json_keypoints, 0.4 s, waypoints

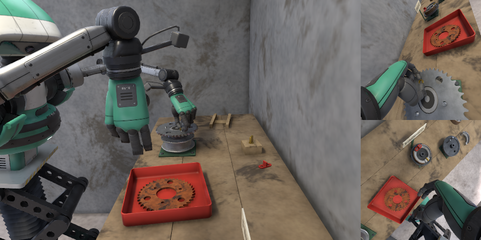R 449 -310 1059, 0 65 -76, -1 -76 -65, 39, tips 16 19 124, 24 74 125, 6 73 125, -10 40 66, -22 39 60. L 559 70 911, 0 1 -100, -41 91 1, 3, tips 18 -34 106, 18 -58 108, 6 -45 63, -10 -43 56, -22 -41 51. Base. Camera 496 -802 1249, 6 95 -32, 99 -9 -7
{"right": {"points": [448.9, -387.5, 1150.8, 449.4, -287.5, 1078.3, 448.8, -332.6, 1040.1], "thumb": [15.6, 19.5, 124.0], "index": [24.0, 73.6, 125.2], "middle": [6.2, 73.4, 125.1], "ring": [-10.1, 40.4, 65.8], "little": [-21.5, 39.0, 59.6]}, "left": {"points": [558.6, 68.7, 1031.0, 554.3, 79.8, 911.1, 563.6, 59.2, 911.0], "thumb": [17.5, -34.1, 106.3], "index": [18.3, -57.9, 107.8], "middle": [6.4, -45.4, 62.6], "ring": [-10.0, -42.6, 56.2], "little": [-22.0, -41.3, 50.9]}, "base": [0.0, 0.0, 0.000]}

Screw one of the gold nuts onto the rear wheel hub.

{"right": {"points": [450.0, -387.7, 1150.8, 449.5, -288.0, 1077.9, 448.9, -333.2, 1040.0], "thumb": [15.5, 19.7, 124.0], "index": [24.0, 73.5, 125.2], "middle": [6.3, 73.4, 125.1], "ring": [-10.1, 40.2, 65.2], "little": [-20.6, 39.2, 59.4]}, "left": {"points": [557.9, 68.3, 1029.5, 562.7, 77.4, 909.5, 554.3, 59.3, 909.5], "thumb": [18.4, -38.7, 104.1], "index": [19.3, -53.1, 105.7], "ring": [-10.1, -42.7, 55.9], "little": [-21.5, -41.3, 51.4]}, "base": [-0.2, -0.6, 0.000]}
